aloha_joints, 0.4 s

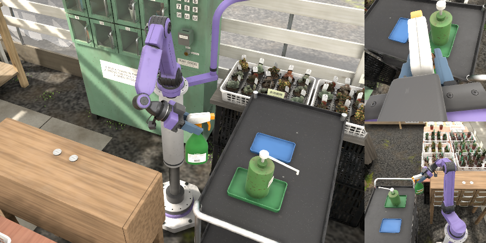R joints 17 18 15 113 55 81 -131, 458 -52 1131, 26 80 -54, 95 -31 1, 32. Camera 1276 -399 1965, -70 25 -67, 35 94 -1
[0.288, 0.311, 0.268, 1.968, 0.954, 1.421, -2.279, 0.35]

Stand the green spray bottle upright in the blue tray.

[0.138, 0.242, 0.192, 2.086, 1.008, 1.343, -2.269, 0.01]
